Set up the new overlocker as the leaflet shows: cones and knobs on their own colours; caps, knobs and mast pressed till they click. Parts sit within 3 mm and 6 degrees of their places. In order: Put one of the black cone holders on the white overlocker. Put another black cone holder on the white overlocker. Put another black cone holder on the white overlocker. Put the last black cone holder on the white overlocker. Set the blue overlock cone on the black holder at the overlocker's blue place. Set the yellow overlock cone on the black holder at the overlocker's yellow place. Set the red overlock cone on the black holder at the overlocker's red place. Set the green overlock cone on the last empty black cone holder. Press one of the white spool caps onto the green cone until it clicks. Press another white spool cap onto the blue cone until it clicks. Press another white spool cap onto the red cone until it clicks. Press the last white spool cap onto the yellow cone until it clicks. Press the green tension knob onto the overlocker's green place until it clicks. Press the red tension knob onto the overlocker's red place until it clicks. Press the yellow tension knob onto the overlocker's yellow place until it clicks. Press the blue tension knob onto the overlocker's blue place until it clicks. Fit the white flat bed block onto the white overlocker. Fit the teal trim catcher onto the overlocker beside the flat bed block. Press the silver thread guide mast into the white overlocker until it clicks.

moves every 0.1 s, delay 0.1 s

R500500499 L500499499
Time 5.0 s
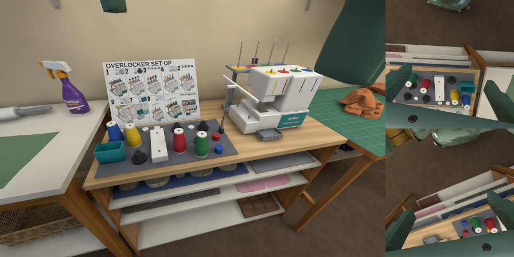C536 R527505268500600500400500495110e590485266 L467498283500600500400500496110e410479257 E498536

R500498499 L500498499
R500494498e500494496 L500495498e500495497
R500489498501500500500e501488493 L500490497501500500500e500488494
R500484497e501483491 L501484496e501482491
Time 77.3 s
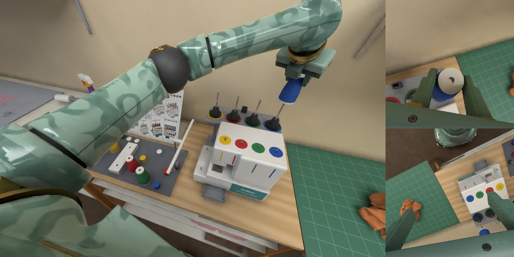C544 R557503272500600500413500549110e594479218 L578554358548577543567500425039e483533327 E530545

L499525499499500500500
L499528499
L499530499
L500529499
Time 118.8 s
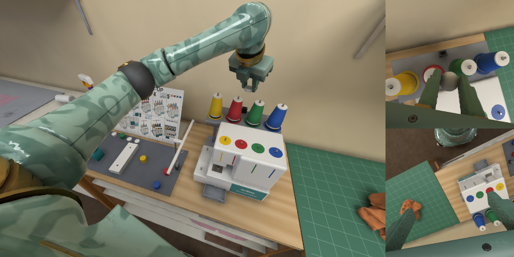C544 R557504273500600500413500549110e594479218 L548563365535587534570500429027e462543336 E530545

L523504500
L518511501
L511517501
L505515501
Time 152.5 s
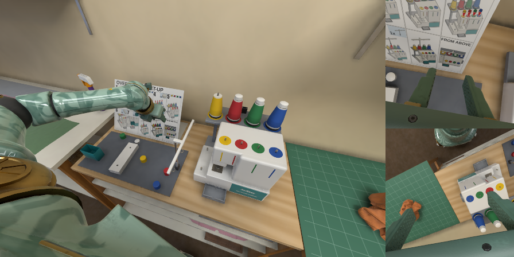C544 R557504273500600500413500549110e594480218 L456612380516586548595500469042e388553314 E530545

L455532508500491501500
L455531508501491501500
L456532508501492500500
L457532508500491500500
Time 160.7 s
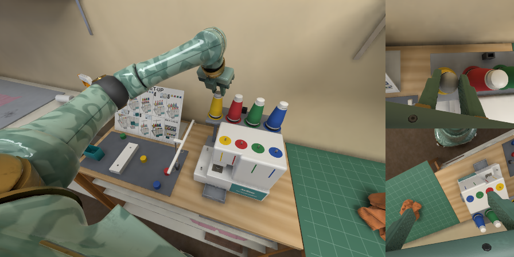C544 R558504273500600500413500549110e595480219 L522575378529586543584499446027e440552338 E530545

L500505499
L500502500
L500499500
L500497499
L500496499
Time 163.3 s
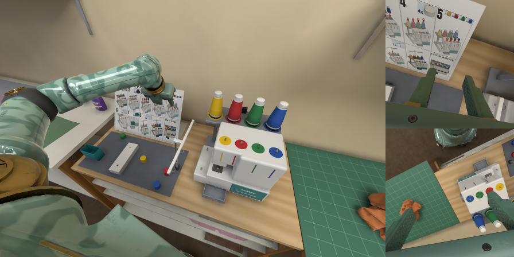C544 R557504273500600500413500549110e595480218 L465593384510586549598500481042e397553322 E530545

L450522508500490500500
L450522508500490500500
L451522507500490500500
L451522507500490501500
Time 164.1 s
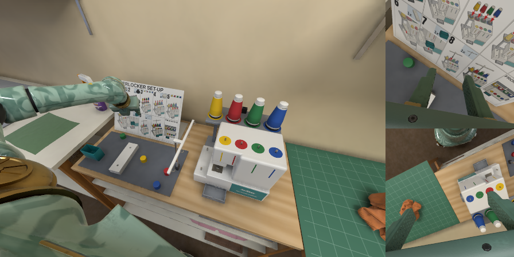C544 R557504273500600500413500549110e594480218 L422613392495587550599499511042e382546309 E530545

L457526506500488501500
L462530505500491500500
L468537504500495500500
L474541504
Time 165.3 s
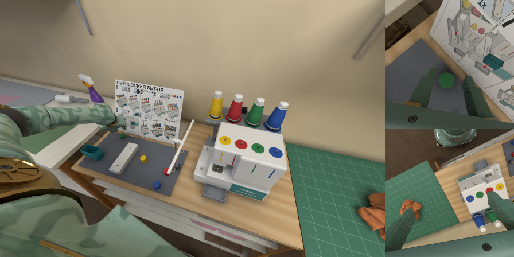C544 R557504273500600500413500549110e594480218 L395643396485587548596500529042e386557311 E530545

L501522500
L501521500e509511505
L501518500
L500514500
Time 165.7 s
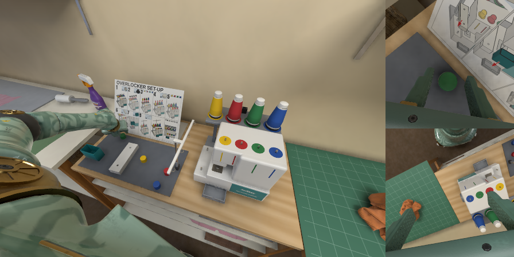C544 R557504273500600500413500549110e595480218 L395652396485587548596500529048e389562313 E530545

L499508499
L500503499
hold
hold
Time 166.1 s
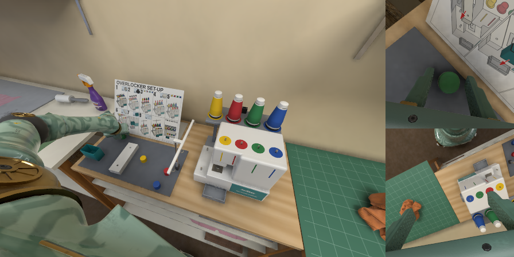C544 R557504273500600500413500549110e594480218 L395656396485587548596500529048e391565313 E530545

L500499500500499500460
L500499500500499500460
L500499500500500500467
hold
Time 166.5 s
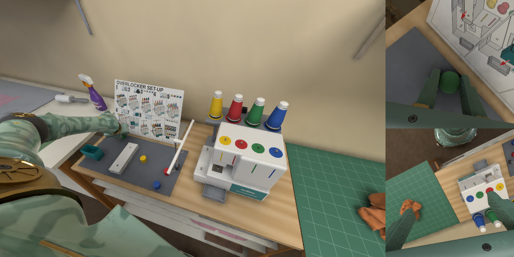C544 R557504273500600500413500549110e594480218 L395656396485587548595500530030e391565313 E530545

L500497499
L503484498500503500500
L508471497500506500500
L520463493500509500500
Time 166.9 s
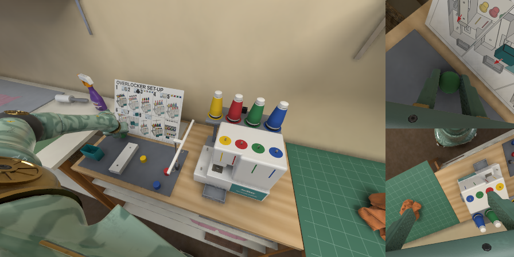C544 R557504273500600500413500549110e594480218 L396652396486586548596500527030e390563313 E530545

L531461488500512500500
L539465484500512500500
L543469482500512499500
L545473482499511499500
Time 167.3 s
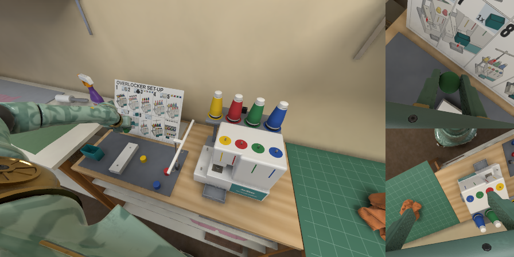C544 R557504273500600500413500549110e594480218 L410636390494586551599500511030e383552309 E530545

L546475481499511500500
L547477481500511500500
L548477481500511499500
L548477480499511499500
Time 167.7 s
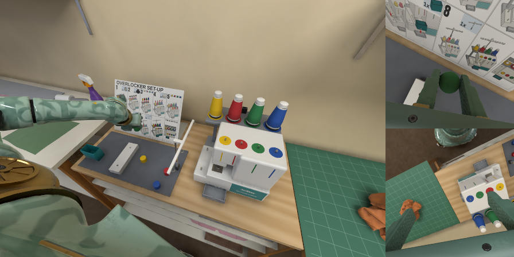C544 R557504273500600500413500549110e594480218 L430625382503586551600500494030e381548307 E530545

L548477480499511500500
L547478480500511500500
L548478481500511500500
L547478481500511500500
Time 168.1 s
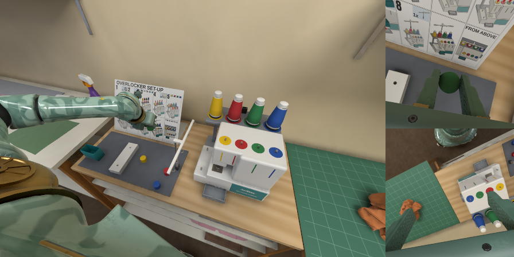C544 R557504273500600500413500549110e594480218 L450615373511586549597501478030e383549310 E530545

L547478480500511499500
L547478480500511499500e519509517
L547477480499511500500
L547477480499511500500
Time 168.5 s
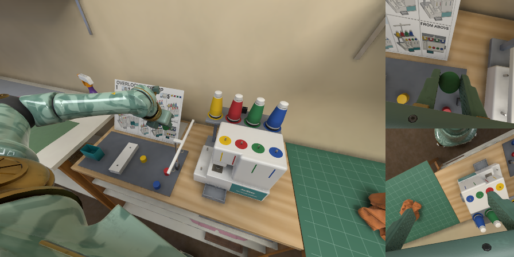C544 R557504273500600500413500549110e594479218 L471605364519586547592500462030e390554316 E530545

L547478480500511500500
L547478480500511500500
L546478480500511500500
L547479480500511499500
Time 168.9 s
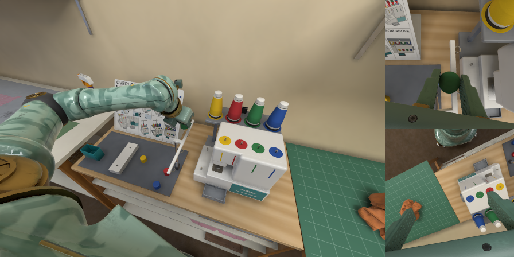C544 R557504273500600500413500549110e594479218 L492596356527587543585500447030e403558325 E530545

L547480480500511499500
L547482480500511500500
L548482479500510500500
L549484478500510500500
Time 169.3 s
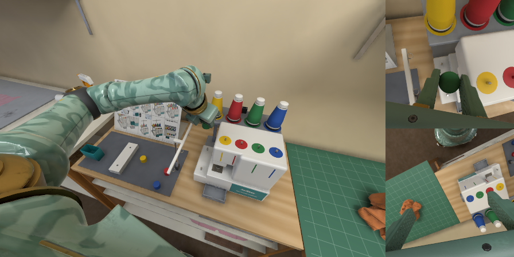C544 R557504273500600500413500549110e594479218 L513587347533587538575500433030e422558333 E530545

L549485478500510499500
L549487478500510499500
L548490479500510499500
L544495480500510499500
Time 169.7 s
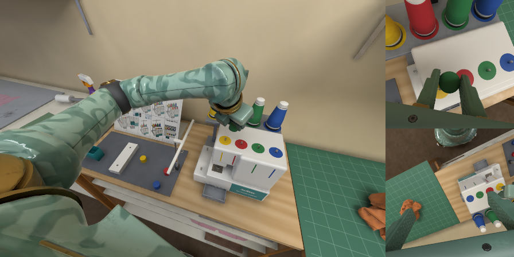C544 R557504273500600500413500549110e594479218 L534581337538587532564500423030e444556337 E530545

L538500482500510499500
L530505486500509499500
L523509489500509499500
L515513493500508499500
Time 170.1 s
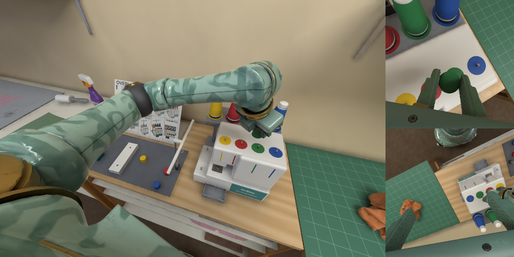C544 R557504273500600500413500549110e594479218 L550582330543587526552500414030e459556335 E530545

L509515496500506499500
L504510498
L501503499500501500500
hold
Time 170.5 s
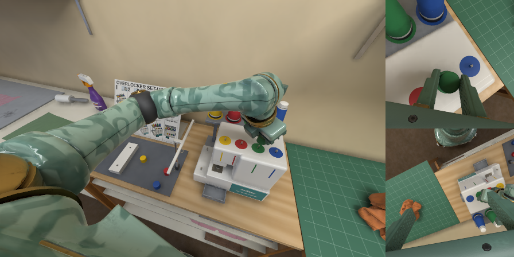C544 R557504273500600500413500549110e594479218 L554587328545586523545500411030e462561333 E530545

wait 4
L499499499
hold
L499500500
hold
hold
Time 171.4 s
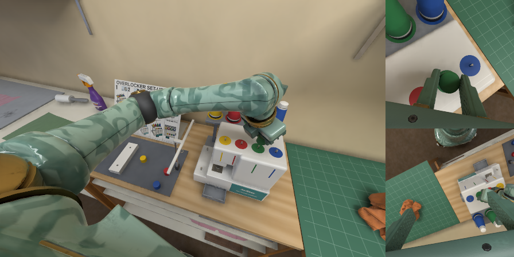C544 R557504273500600500413500549110e594479218 L553587328545586523545500411030e462561334 E530545

L500506499
L499511499500500499500
L499512499
L500510500
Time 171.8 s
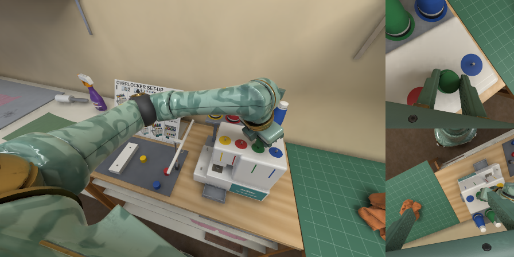C544 R557504273500600500413500549110e594479218 L553590328545586523545500411030e461563333 E530545

L500509500
L500508499
hold
L499501500
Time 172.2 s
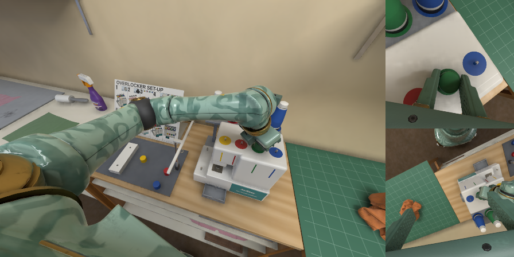C544 R557504273500600500413500549110e594479218 L553594328545586523545499411030e460566332 E530545

hold
hold
L500503500
L500506500
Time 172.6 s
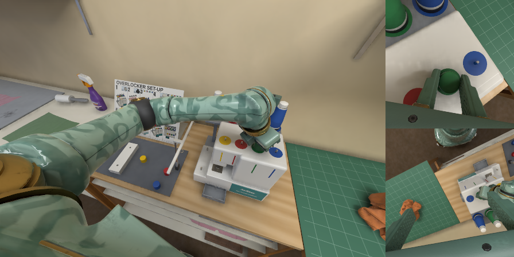C544 R557504273500600500413500549110e594479218 L553594328546586523545499411030e460566332 E530545

L499507500e500508497
L499509500
L499510500
hold
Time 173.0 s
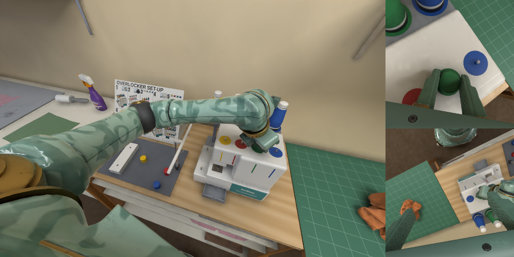C544 R557504273500600500413500549110e594480219 L554595328547585523545500411030e460568332 E530545

L499506500
L499503500
L499499500
L499497500
L499496500
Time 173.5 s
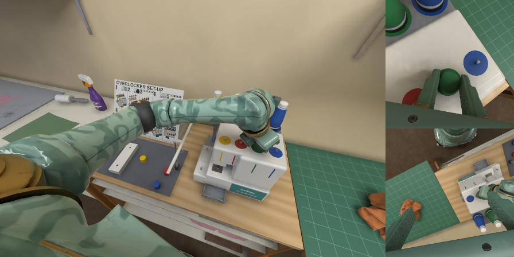C544 R557504273500600500413500549110e594479218 L553595328546586523545500411030e460568332 E530545

hold
hold
L499496500500500500514
hold
hold
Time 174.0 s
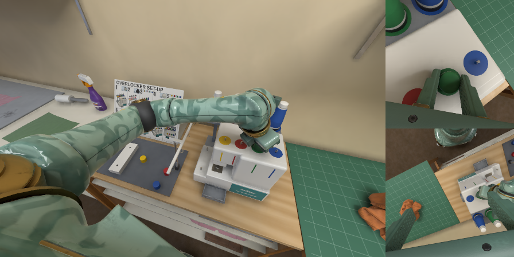C544 R557504273500600500413500549110e594479218 L553595328545586523545500411030e460567332 E530545

hold
L497492500500499500500
L491479501500498499500
L479474505500496499500
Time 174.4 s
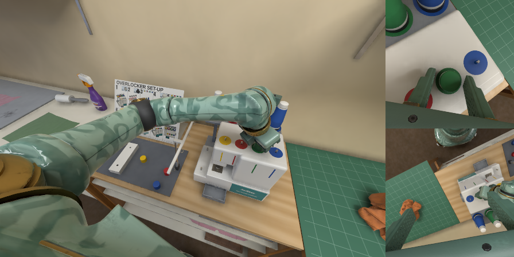C544 R557504273500600500413500549110e594479218 L553593328545586523545500411044e460566332 E530545

L465478513500494500500
L456486519500493500500
L452494523500494499500
L452500525500494499500
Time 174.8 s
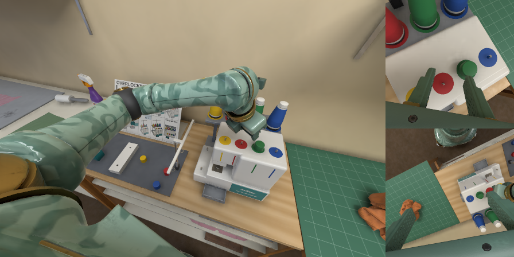C544 R557504273500600500413500549110e594479218 L539584333544585527552500415044e448560336 E530545

L453502526500494500500e452502494
L454503527500495500500
L455504529501495500500
L455506529501494500500
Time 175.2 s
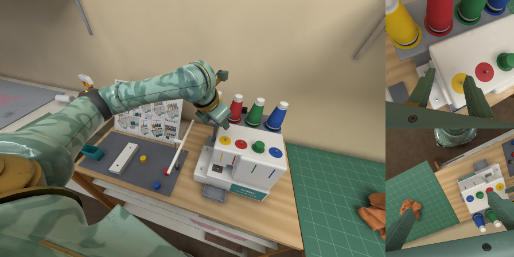C544 R558504273500600500413500549110e594480218 L519585345544585531559499420044e426560334 E530545

L455509527500494500500
L454513524500495500500
L454519519501495500500
L455525512501495500500
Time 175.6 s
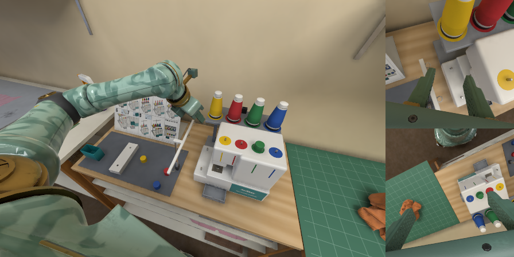C544 R558504273500600500413500549110e595480218 L499589357541584535566499425044e406559327 E530545

L457529506501495500500
L460532500500495499500
L462535494500495499500
L466537487501495500500
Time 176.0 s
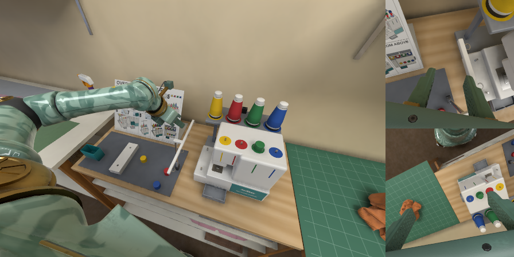C544 R558504273500600500413500549110e595480218 L480601361539583539571499430044e390555316 E530545

L473538479501495500500
L481539473500495500500
L489539468500495499500
L496540468501494499500
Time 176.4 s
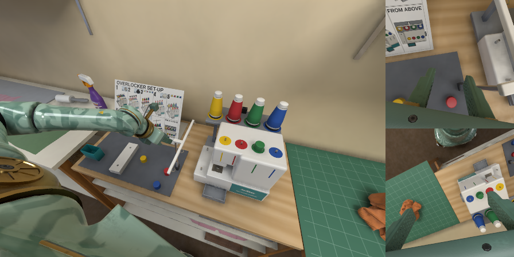C544 R558504273500600500413500549110e595480218 L468619353536583542576500436044e382551308 E530545

L501542472501494500500
L502540480501494500500
L501535489501495500500
L500523496
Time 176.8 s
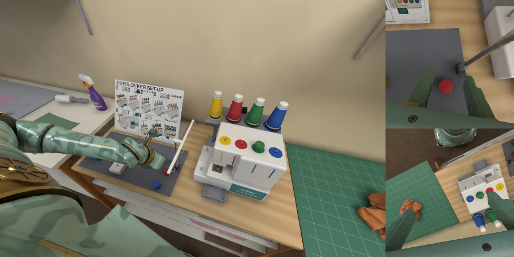C544 R558504273500600500413500549110e594480218 L467637341533582546582499443044e384561307 E530545

L499509499500499500500
L499502499
hold
hold
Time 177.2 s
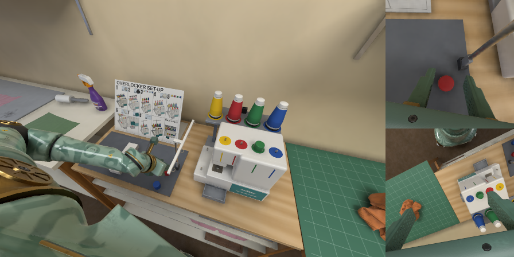C544 R557504273500600500413500549110e595480218 L467643340532582548583499445044e385565307 E530545

L501509500500500500504
L501518500
L500521500
L500520499
